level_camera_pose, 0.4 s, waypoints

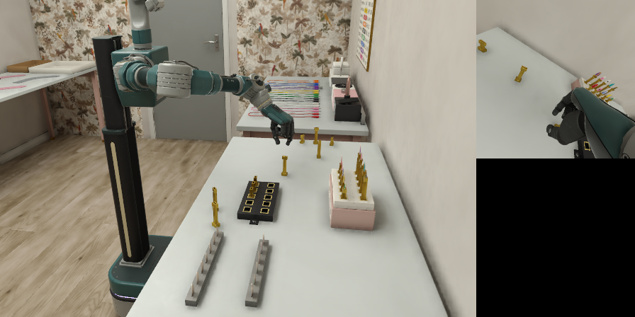R 149 479 1298, 4 100 -3, 90 -5 -43, 10, tips 15 29 125, 15 65 126, 7 44 74, -9 40 66, -21 39 59. Base. Camera 579, -1 39 92, 100 2 0
R537620575504600497590495457010t500500500i500500500m500500500r500500500l500500500 B500500500

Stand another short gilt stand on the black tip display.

R553622609505600496585494447010t500499500
